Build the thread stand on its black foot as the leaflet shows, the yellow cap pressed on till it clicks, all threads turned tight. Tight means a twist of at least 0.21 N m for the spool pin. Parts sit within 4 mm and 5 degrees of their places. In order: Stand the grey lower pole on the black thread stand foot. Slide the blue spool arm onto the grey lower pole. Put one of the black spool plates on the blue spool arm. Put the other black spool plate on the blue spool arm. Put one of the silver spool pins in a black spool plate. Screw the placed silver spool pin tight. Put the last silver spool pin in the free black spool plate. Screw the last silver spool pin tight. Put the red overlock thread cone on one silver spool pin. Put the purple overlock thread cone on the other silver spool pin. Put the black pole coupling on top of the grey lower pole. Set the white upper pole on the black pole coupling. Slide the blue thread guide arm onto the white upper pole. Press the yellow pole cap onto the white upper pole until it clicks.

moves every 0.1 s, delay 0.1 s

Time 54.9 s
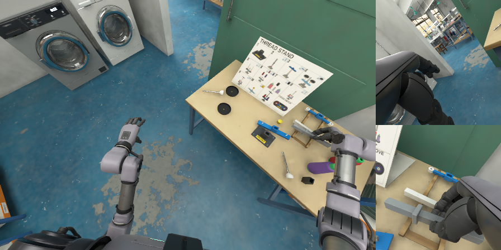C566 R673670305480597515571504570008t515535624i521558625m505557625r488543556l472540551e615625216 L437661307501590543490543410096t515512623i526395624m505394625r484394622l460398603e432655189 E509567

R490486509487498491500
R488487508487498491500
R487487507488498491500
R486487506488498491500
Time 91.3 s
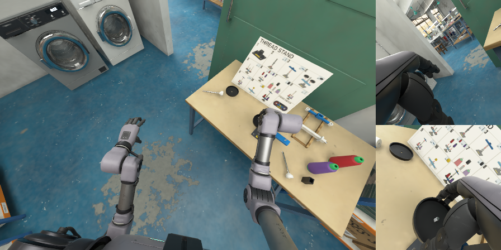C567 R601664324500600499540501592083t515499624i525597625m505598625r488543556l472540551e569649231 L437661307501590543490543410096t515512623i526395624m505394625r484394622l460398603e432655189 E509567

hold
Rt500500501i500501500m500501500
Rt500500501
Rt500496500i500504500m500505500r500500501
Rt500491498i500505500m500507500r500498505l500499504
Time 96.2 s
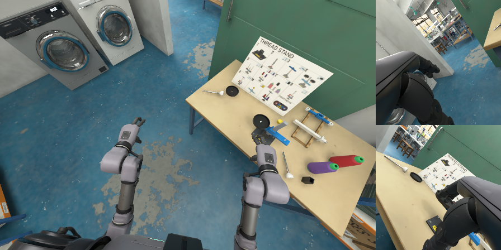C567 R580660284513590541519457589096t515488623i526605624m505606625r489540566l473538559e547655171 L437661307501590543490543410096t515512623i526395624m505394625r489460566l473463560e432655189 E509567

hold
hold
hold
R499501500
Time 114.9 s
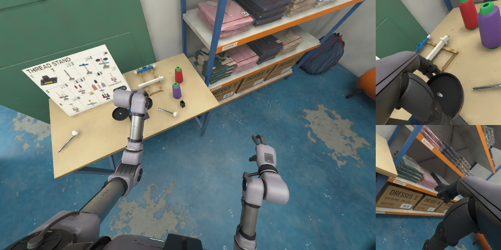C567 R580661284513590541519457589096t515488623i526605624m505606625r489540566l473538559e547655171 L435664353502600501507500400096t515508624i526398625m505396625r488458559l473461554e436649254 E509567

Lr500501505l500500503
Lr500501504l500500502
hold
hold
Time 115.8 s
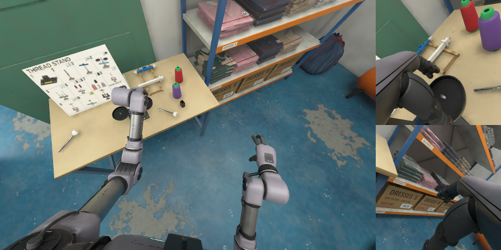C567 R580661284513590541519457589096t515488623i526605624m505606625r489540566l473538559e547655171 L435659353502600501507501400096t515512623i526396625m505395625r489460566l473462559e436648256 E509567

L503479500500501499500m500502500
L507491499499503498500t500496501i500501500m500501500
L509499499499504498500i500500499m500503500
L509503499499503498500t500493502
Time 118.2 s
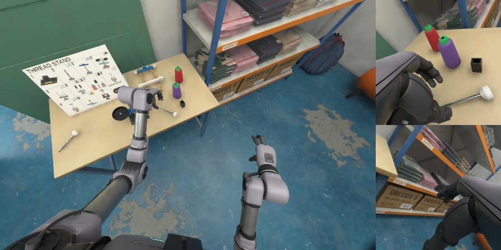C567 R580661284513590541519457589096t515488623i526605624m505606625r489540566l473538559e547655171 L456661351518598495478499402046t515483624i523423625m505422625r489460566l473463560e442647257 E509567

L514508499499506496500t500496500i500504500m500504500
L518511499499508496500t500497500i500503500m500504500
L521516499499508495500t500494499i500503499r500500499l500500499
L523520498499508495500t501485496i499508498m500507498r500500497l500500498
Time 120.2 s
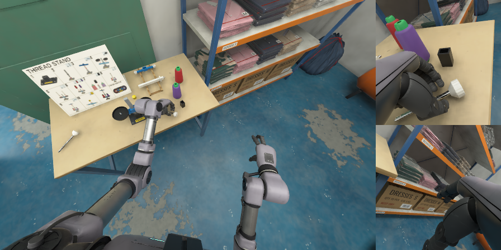C567 R580661284513590541519457589096t515488623i526605624m505606625r489540566l473538559e547655171 L471685349527596489462500408025t515472624i522432625m505432625r489460565l473462559e447649253 E509567

Lt500500501i500501500m500501500r500500501l500501500
Lt500501500i500499500
Lt501496499i500502500m500503500r500500499l500500499
Lt501488497i500505499m500506499r500500497l500500497
Lt501484495i499508498m500507497
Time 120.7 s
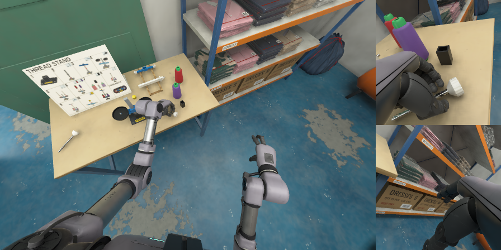C567 R580661284513590541519457589096t515488623i526605624m505606625r489540566l473538559e547655171 L471686349527596490462501407023t515470624i522432625m505433625r489460566l473463559e447649252 E509567

Lt501488496i499506499m500506498r500500497l500500497
Li500504500m500504499r500500497
Li500504499r500500497l500500498
Lt500495499i500505499m500504499r500500497l500499498
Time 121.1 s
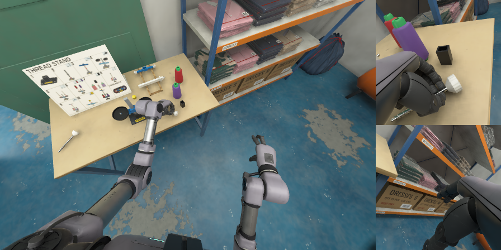C567 R580661284513590541519457589096t515488623i526605624m505606625r489540566l473538559e547655171 L471686349527596489462500407005t516458621i522438624m505440623r489460562l473463555e447649252 E509567

Lt500494499m500505499r500499497l500499498
Lt500493498r500499497l500499498
Lt501491497i500505498m500505498
Li500506499r500499499l500499499
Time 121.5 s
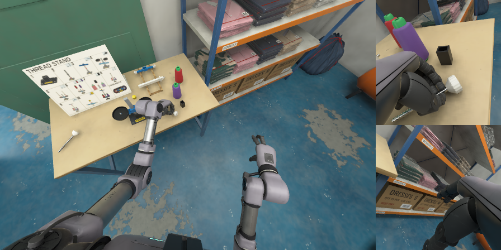C567 R580661284513590541519457589096t515488623i526605624m505606625r489540566l473538559e547655171 L471686349527596490462500407004t516459622i522439624m505441624r488459558l473462553e447649252 E509567

L500498500m500505498r500499499l500499499
L500488501r500499499l500499499
L501476502501501501500t501491497m500506498r500499499l500499499
L505471506504503503500t501490497
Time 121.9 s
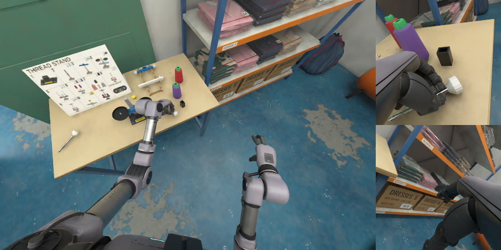C567 R580661284513590541519457589096t515488623i526605624m505606625r489540566l473538559e547655171 L471684349527596489462500407004t516459622i522440625m505441624r488458556l472461551e447649253 E509567

L508471509507505505500
L507471508509507507500t501489496i499507498m500506498
L502472506510507509500
L496472502511505509500
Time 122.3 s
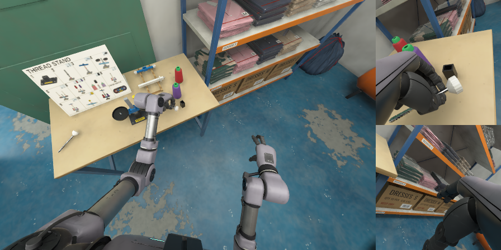C567 R580661284513590541519457589096t515488623i526605624m505606625r489540566l473538559e547655171 L473672352519598497456506411003t516459622i522440625m505441624r488457556l472460551e451647255 E509567

L491475498511504509500
L486477494511504510500
L482479491510503510500
L479481489509501509500
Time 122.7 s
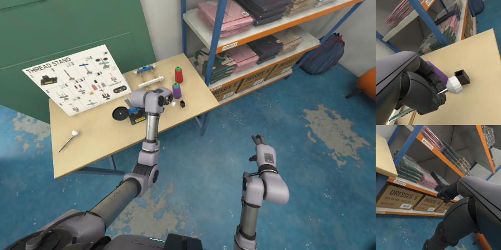C567 R580661284513590541519457589096t515488623i526605624m505606625r489540566l473538559e547655171 L469660352505599514448514416003t516459622i522440625m505441625r488457556l472460551e454648254 E509567

L478483488508500509500
L477485486508500510500
L477487486507500509500
L477489485507500509500
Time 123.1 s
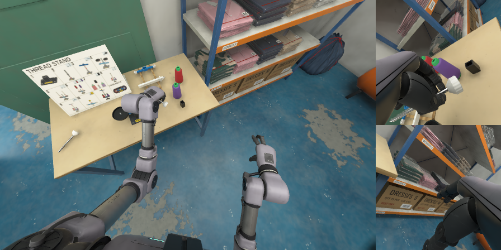C567 R580661284513590541519457589096t515488623i526605624m505606625r489540566l473538559e547655171 L459652347491596527445518419003t516459622i522440625m505441625r488457556l472460551e453651248 E509567

L476489485507500510500
L475490485506499510500
L475492485506499510500
L475493485506499510500
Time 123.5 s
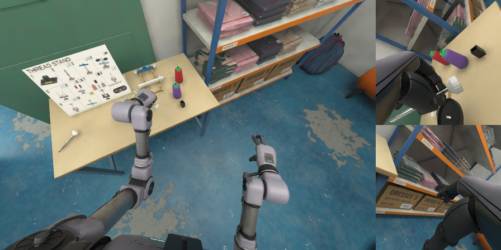C567 R580661284513590541519458589096t515488623i526605624m505606625r489540566l473538559e547655171 L448647341477590537442518420003t516459622i522440625m505441625r488457556l472460551e448654241 E509567

L474494485507498511500
L474495485507498511500
L474496485506499512500
L473497485506499513500
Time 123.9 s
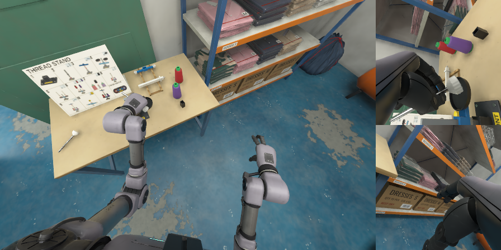C567 R580661284513590541519458589096t515488623i526605624m505606625r489540566l473538559e547655171 L436644335462581545441517421003t516459622i522440625m505441625r488457556l472460551e442657233 E509567

L473498487506499513500
L474500489506498514500
L475501490507498515500
L476502493506499514500
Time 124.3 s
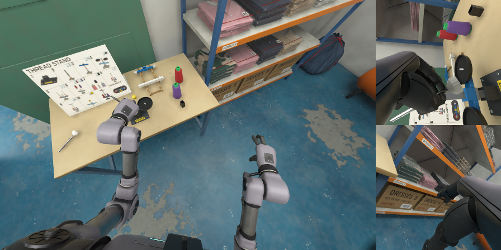C567 R580661284513590541519458589096t515488623i526605624m505606625r489540566l473538559e547655171 L423642329447567551440512421003t516459622i522440625m505441625r488457556l472460551e433658223 E509567

L477503496506500514500
L479503500506500515500
L481504502506501515500
L482505506505502515500
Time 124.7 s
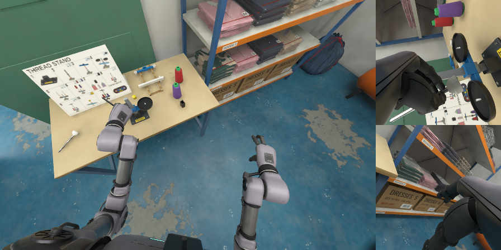C567 R580661284513590541519458589096t515488623i526605624m505606625r489540566l473538559e547655171 L413643327433549556438506422003t516459622i522440625m505441625r488457556l472460551e423657213 E509567

L482505510505502515500
L482505514505502515500
L484506515505503514500
L490510511504502509500
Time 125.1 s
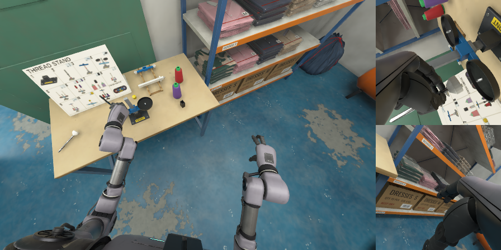C567 R580661284513590541519457589096t515488623i526605624m505606625r489540566l473538559e547655171 L404644332426528561436497424003t516459622i522440625m505441625r488457556l472460551e413655210 E509567

L495514506502501505500
L499510502
L500503500
hold
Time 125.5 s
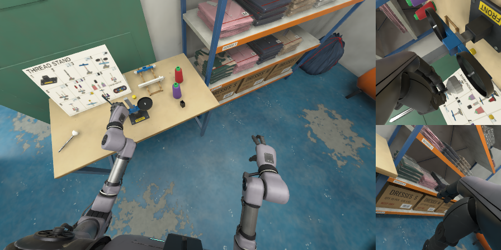C567 R580661284513590541519457589096t515488623i526605624m505606625r489540566l473538559e547655171 L401648335425519564434494425003t516459622i522440625m505441625r488457556l472460551e410654210 E509567

hold
hold
L500504500499500499500
L500508500498500498500
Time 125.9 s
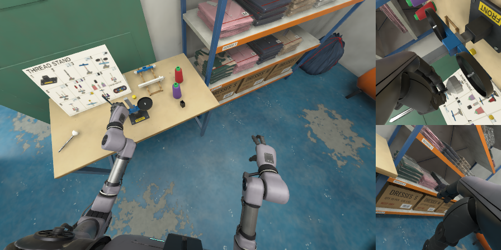C567 R580661284513590541519457589096t515488623i526605624m505606625r489540566l473538559e547655171 L401648335425519564434494425003t516459622i522440625m505441625r488457556l472460551e410654210 E509567

L501509500498500497500
L501508499498500498500
L500505500499500499500
hold
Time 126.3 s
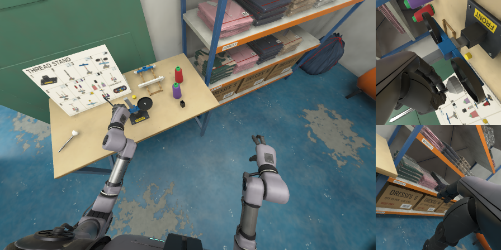C567 R580661284513590541519457589096t515488623i526605624m505606625r489540566l473538559e547655171 L402652335426523563434494425003t516459622i522440625m505441625r488457556l472460551e411654210 E509567

L500500500
hold
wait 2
L500501500
L500502499
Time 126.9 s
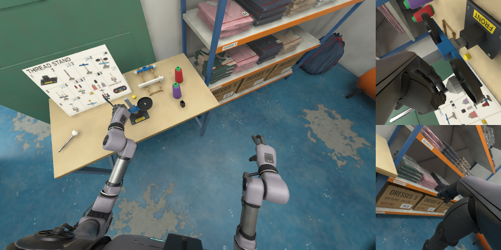C567 R580661284513590541519457589096t515488623i526605624m505606625r489540566l473538559e547655171 L402653335426523563434494425003t516459622i522440625m505441625r488457556l472460551e411654210 E509567

L500503499
L500504500
L500505500
L500505500
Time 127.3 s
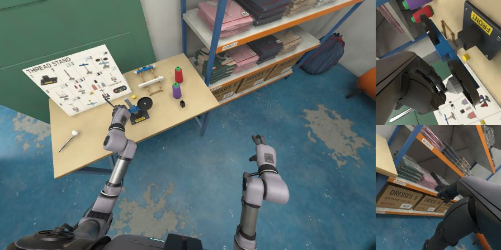C567 R580661284513590541519457589096t515488623i526605624m505606625r489540566l473538559e547655171 L402654335426523563434494425003t516459622i522440625m505441625r488457556l472460551e411654209 E509567

L500505500
L500503500
hold
hold
Lt501492497i500506498m500505498
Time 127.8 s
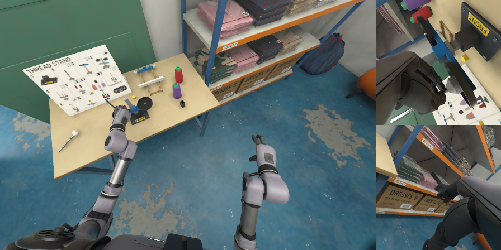C567 R580661284513590541519457589096t515488623i526605624m505606625r489540566l473538559e547655171 L402656335426523563434494425003t516459622i522440625m505441625r488457556l472460551e411654209 E509567

Lt500497499i500502499m500502499
Lt500501500i500499500m500499500
hold
Li500499500m500499500
Lt500501500i500499500m500499500
Li500499500m500499500
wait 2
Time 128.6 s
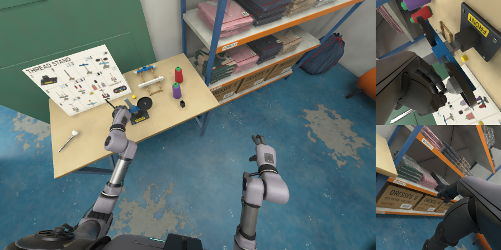C567 R580661284513590541519457589096t515488623i526605624m505606625r489540566l473538559e547655171 L402656335426523563434494425008t515462623i522438625m505439625r488457556l472460551e411654209 E509567

Li500501500
L503499498t500502500i500498500m500497500
L507498494i500498500
L512496489t500505500r500501503l500501502
L517494485t500507501i500498500m500497500r500501505l500501504
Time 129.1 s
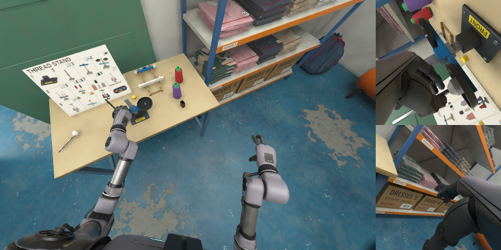C567 R580661284513590541519457589096t515488623i526605624m505606625r489540566l473538559e547655171 L403655333426523563434494425012t515463623i522436625m505437625r488457556l472460551e413655208 E509567

L519494485t500507501i500498500r500501505l500501505
L517495487t500505501r500501506l500501505
L510496491i500499500r500501505l500501504
L503498496r500501504l500501503
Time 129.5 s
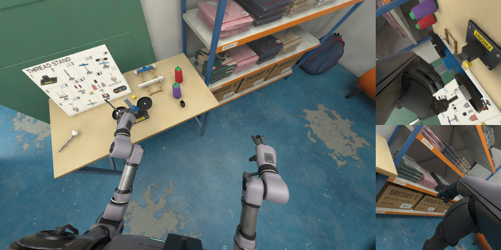C567 R580661284513590541519457589096t515488623i526605624m505606625r489540566l473538559e547655171 L411653327426523563434494425022t515471624i522434625m505434625r489459562l473461556e424657202 E509567

L500499499t500501500
hold
hold
Lt500502501i500498501
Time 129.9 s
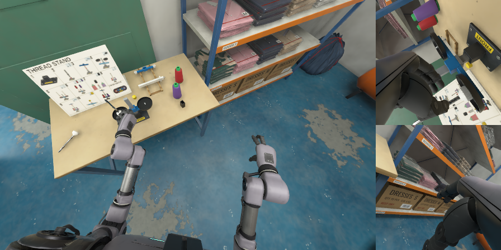C567 R580661284513590541519457589096t515488623i526605624m505606625r489540566l473538559e547655171 L412652326426523563434494425023t515472624i522434625m505434625r489460566l473462559e425657201 E509567

Lt500510502i501488503m500507496
Lt499523502i502475502m500518478
Lt500532499i503469499m500520462
Lt500529497i502475497m500513462
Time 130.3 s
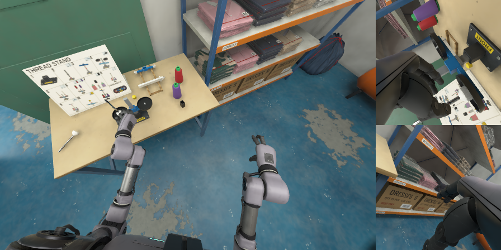C567 R580661284513590541519457589096t515488623i526605624m505606625r489540566l473538559e547655171 L412652326426523563434494425036t515483626i523420628m505444616r489460566l473462559e425657201 E509567

Lm500503475
hold
Lm500500495
hold
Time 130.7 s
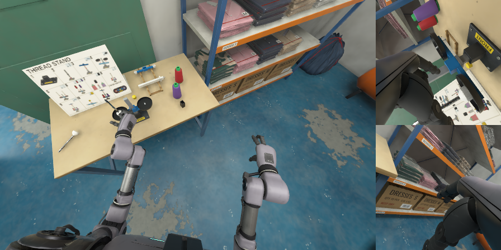C567 R580661284513590541519457589096t515488623i526605624m505606625r489540566l473538559e547655171 L412652326426523563434494425070t515512623i526397625m505456576r489460566l473462559e425657201 E509567

hold
hold
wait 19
L503489496502498494500t500498501i500499500
L506478492505497489500t500496501i500501500
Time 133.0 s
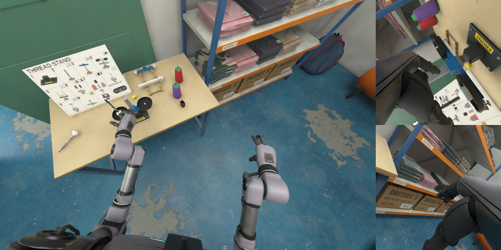C567 R580661284513590541519457589096t515488623i526605624m505606625r489540566l473538559e547655171 L412652326426523563434494425070t515512623i526397625m505456574r489460566l473462559e425657201 E509567

L507475493506496487500
L506476496505495487500t500498501i500502501
L506477500505495486500t500498501
L505480502505495487500t500494502i499506502m500500499r500500499
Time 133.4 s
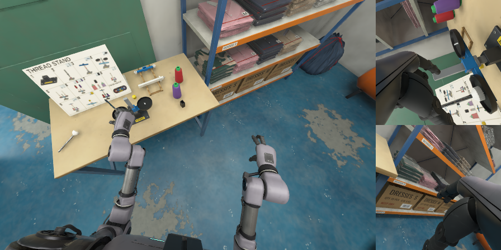C567 R580661284513590541519457589096t515488623i526605624m505606625r489540566l473538559e547655171 L414642323427532561439512421066t515509624i526398626m505456574r489460566l473462559e431658202 E509567

L503482505504495487500t500499500i500501500m500501500r500500501
L502485508503495487500t500498499i500502499m500500501r500500501
L502487511503495488500t500498499i500499499m500500501
L502489512502495489500t500496500i500499499
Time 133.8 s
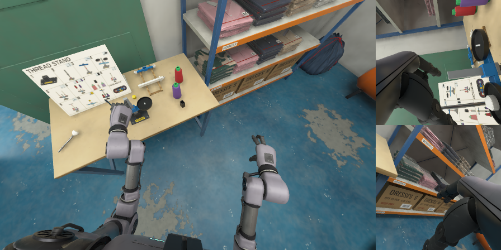C567 R580661284513590541519457589096t515488623i526605624m505606625r489540566l473538559e547655171 L416635325431543558449528418059t515505625i525404627m505457574r489460566l473462559e436659209 E509567

L501491513501495490500t500495500i500501498
L500493513500495490500t500495500i500502498
L500494513500495490500t500495500i500496499
L500495512500495492500t500496500i500498500m500500499r500500499
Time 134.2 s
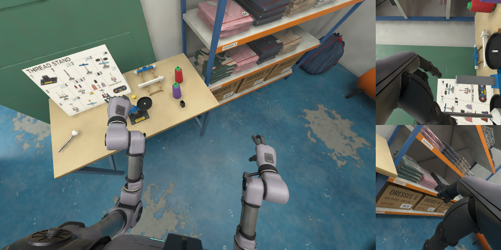C567 R580661284513590541519457589096t515488623i526605624m505606625r489540566l473538559e547655171 L417632331434553553461537416052t515499624i525408627m505457575r489460566l473462559e438659219 E509567

L500495512499495492500t500490500i500507500m500500498r500500498l500500499
L499496511499495492500t500498500i500501499m500500499r500500499l500500501
L498497510499495493500t500497500i500500499m500500501r500500501l500500501
L498497509499495493500t500497500i500502499m500500501r500500501
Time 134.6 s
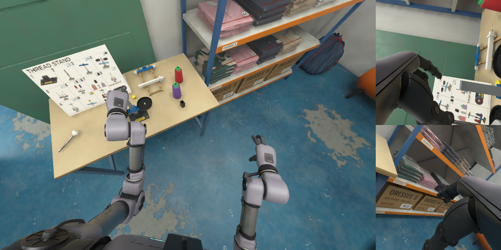C567 R580661284513590541519457589096t515488623i526605624m505606625r489540566l473538559e547655171 L417630336438562548473541413043t515492624i524410626m505457573r489460565l473462559e440658229 E509567

L499497509499495492500i499508500
L498497509500495492500t500497500i499509500
L497499510500495492500t500498500i499510500
L496500511500496492500t500498500i500505500
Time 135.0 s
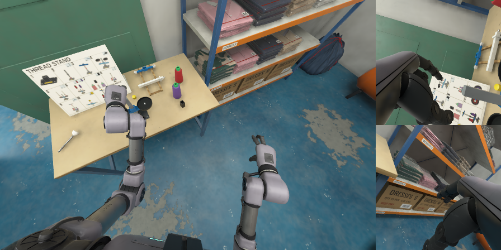C567 R580661284513590541519457589096t515488623i526605624m505606625r489540566l473538559e547655171 L416629340442569543485542411038t515489624i524415626m505457574r489460566l473462560e439656236 E509567

L496501513501496492500t500498500i500505500
L495501513501496493500t500498500i500505500
L497501508501498495500t500498500
Lt500497500
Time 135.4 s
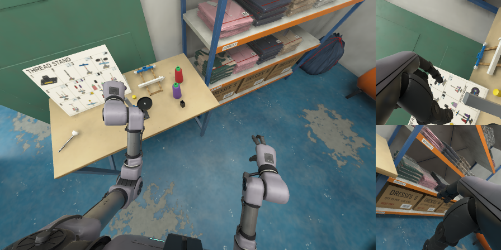C567 R580661284513590541519457589096t515488623i526605624m505606625r489540566l473538559e547655171 L414630345448576540496544410032t515487624i523423626m505457574r489460566l473462560e436654242 E509567

L500501500500500500500t499500500
Lt500495499i500506499m500500499r500500499l500500499
Lt500499500i500500499m500499500r500501500 B500499501
L500499500t500498500i500498500m500500501r500500501 B504492510
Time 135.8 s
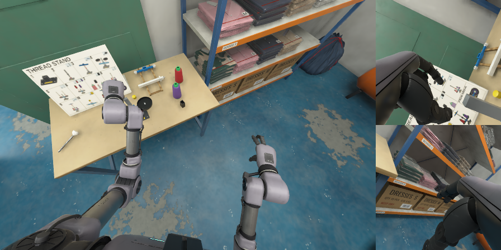C567 R580661284513590541519457589096t515488623i526605624m505606625r489540566l473538559e547655171 L414630346449577540497544410028t515484624i523427625m505457574r489460566l473462560e435654243 E509567

Lm500500501r500500501 B512479527
Ll500500501 B520467543
B525459552
B526456555
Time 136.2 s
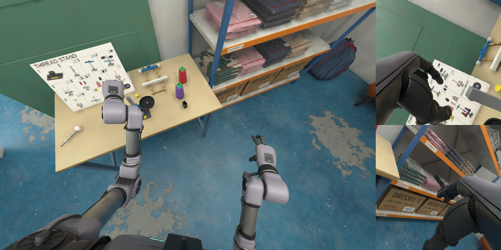C567 R580661284513590541519458589096t515488623i526605624m505606625r489540566l473538559e547655171 L414630345449577540497544410027t515483624i523425625m505456575r489460566l473462559e435654243 E509567

B524460550
B518471537
B509486519
hold
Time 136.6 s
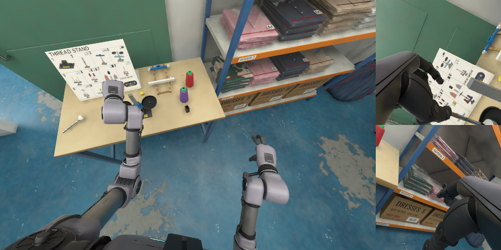C566 R581660284513590541519457589096t515488623i526605624m505606625r489540566l473538559e546655171 L414630346450577540497545411027t515482624i523425625m505456575r489460566l473462560e435654243 E509567

hold
hold
hold
hold
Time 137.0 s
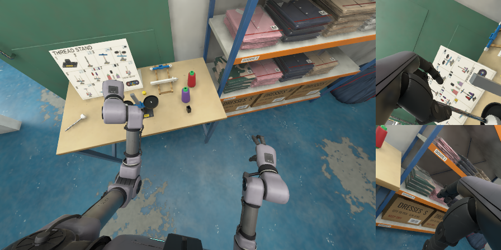C567 R580661284513590541519458589096t515488623i526605624m505606625r489540566l473538559e547655171 L414630345449576540497544410027t515482624i523425625m505456575r489460566l473462560e436654243 E509567

hold
L499499499500499500500
L498494498502495497500
L497489496504491493500
